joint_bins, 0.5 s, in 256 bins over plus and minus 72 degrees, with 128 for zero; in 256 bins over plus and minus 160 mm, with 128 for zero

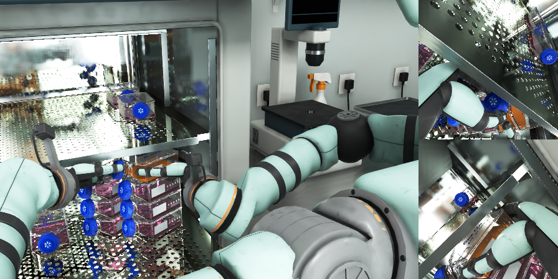R joints 101 -8 -83 78 43 -123 -126, 464 262 1121, 72 69 0, 69 -72 0, 81, tips 13 0 106, 18 96 100, 4 97 101. L joints -3 81 17 110 140 -49 80, 459 334 1124, 18 -98 -6, -85 -18 50, 16, tips 13 -20 104, 14 -60 105, 6 -38 53. Torso joints 253. Camera -210 462 1416, 85 -40 -34, -43 -90 -2

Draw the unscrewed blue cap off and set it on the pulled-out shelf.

128 128 128 128 128 128 128 218 128 128 128 128 128 128 128 128 128 124 126 134 126 131 123 126 3 128 128 128 128 127 129 128 128 127 128
